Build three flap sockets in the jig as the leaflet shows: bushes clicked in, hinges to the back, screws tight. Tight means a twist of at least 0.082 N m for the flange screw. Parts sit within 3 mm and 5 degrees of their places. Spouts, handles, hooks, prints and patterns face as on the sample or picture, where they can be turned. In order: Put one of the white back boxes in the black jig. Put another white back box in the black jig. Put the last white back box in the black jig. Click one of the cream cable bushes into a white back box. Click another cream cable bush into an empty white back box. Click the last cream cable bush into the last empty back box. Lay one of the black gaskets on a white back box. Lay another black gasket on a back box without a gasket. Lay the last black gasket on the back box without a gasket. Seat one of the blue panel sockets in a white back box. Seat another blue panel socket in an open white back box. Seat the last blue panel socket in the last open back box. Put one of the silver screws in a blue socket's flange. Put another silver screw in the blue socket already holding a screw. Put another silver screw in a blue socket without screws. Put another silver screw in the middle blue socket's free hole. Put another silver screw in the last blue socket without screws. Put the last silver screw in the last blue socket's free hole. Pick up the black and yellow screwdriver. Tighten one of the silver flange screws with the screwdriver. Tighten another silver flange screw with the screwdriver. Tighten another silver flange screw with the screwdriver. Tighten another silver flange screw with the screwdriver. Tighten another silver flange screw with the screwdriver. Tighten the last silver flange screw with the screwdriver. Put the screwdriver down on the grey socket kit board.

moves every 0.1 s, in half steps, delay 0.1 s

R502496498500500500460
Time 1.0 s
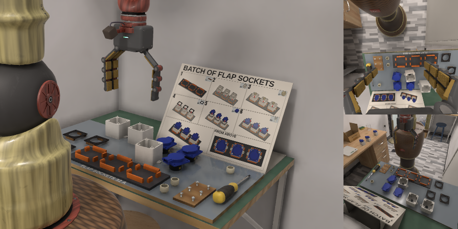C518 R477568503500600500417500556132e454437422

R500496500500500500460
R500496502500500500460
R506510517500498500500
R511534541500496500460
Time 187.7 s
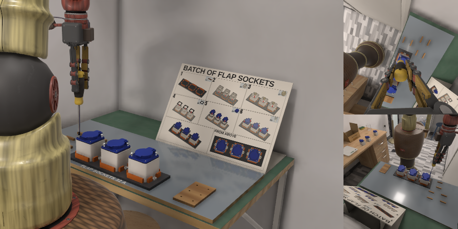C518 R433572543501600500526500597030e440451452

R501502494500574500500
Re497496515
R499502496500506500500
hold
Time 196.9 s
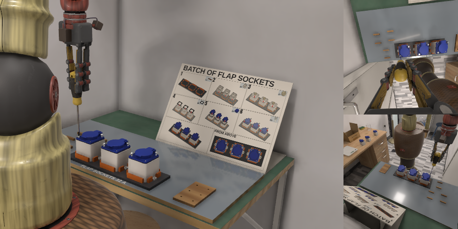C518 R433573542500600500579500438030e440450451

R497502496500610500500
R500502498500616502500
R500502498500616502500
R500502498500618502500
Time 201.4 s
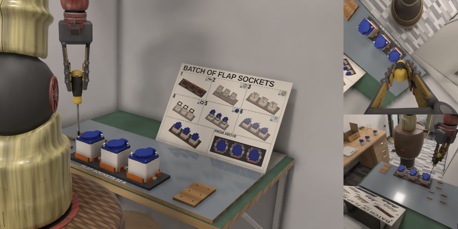C518 R433572543500600500406500465030e440450452

R501496494500386500500
R501496494500386500500
R501494494500384500500
R501494496500384500500
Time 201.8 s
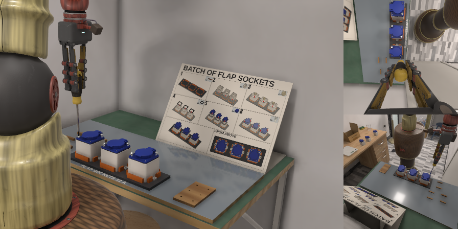C518 R433572542500600500461500408030e440450451

R501496496500384500500
R501496496500386500500
R501496496502386500500
R501496496502392502500
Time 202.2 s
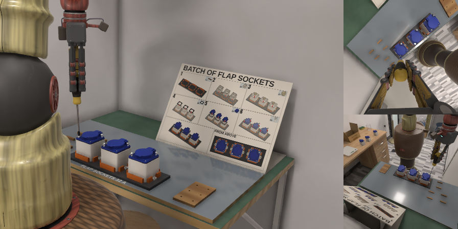C518 R433572542500600499540499408030e440450451

R501502496500430500500
R501508496500478500500
R502508498500540500500
R500504498500586500500
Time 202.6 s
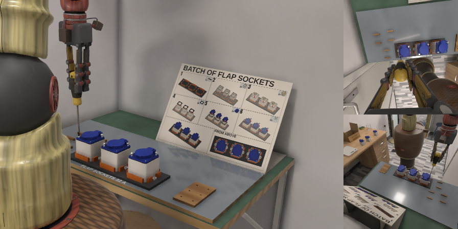C518 R433573542500600500579500438030e440450451

R500502498500610500500
R500502498500616500500
R500502498500618502500
R500502498500618500500
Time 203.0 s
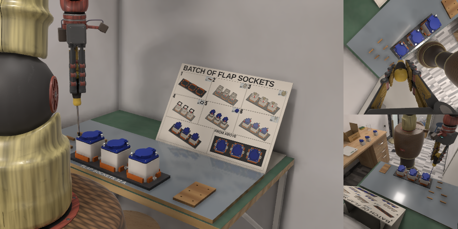C518 R433573542500600500523500403030e440451452

R499502496500616500500
R499502496500616500500
R501502496502616502500
R502502498500618502500
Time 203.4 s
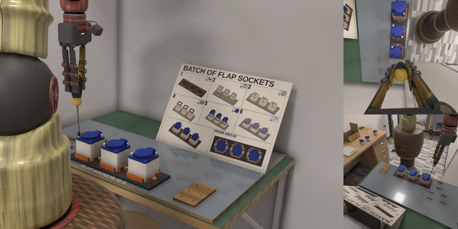C518 R432573543501600500446500416030e440451452

R502502498500618502500
R502502498500618500500
R501502496500616500500
R501502496502616502500
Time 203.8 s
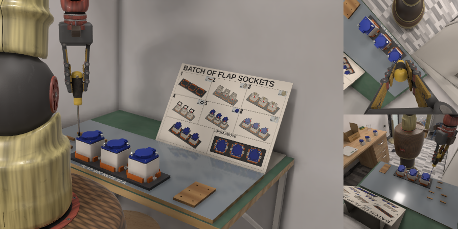C518 R433573543501600500402500482030e440451452

R503502495502616502500
R503502495500618502500
R503502495500618502500
R501502496500618500500
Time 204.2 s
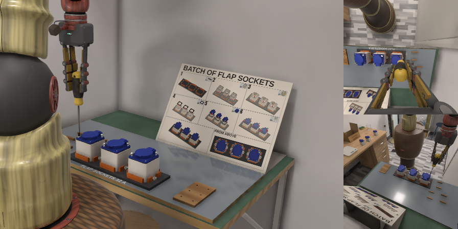C518 R433573543500600500419500558030e440451452

R501502496500616500500
R501502494500616500500
R503502493502618502500
R501502494502618502500
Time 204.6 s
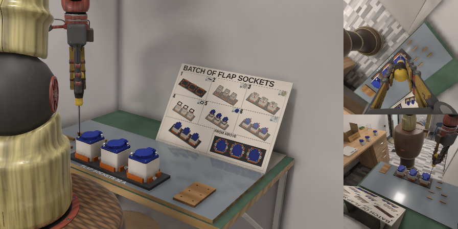C518 R433573543501600499485501599030e440451453

R501502494502618500500
R499502494500610500500
R501502496500572500500
R501502496500530502500
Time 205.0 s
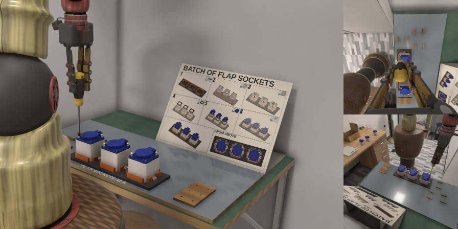C518 R433573542501600500561500579030e440451452

hold
hold
hold
R499494496
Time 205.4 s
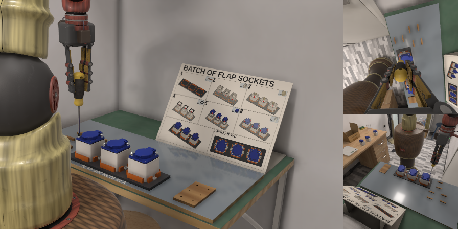C518 R434573542500600500570500571030e440451452

R499490496500494500500
R501488496500456500500
R502490498500414502500
R502494498500390502500
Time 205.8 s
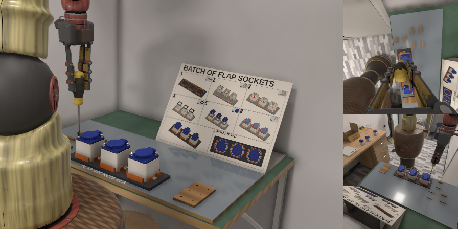C518 R433572542500600500555500583030e440451452

R500496498500386500500
R500496498500386500500
R500496498500386500500
R500496498500384500500
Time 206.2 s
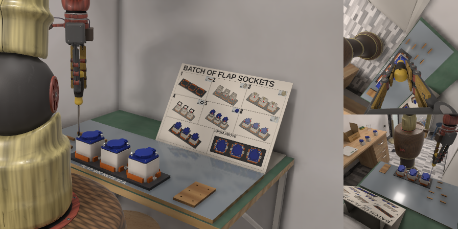C518 R433572543500600500479500598030e440451452

R500496498502384500500
R500496498500384500500
R499496496500386500500
R497496496500386500500
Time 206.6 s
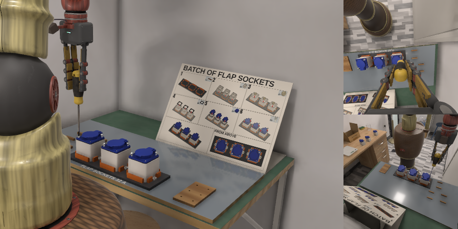C518 R433572543500600500415500552030e440451452

R497496496500386500500
R499496496500384500500
R499496496500384500500
R501496494500384500500
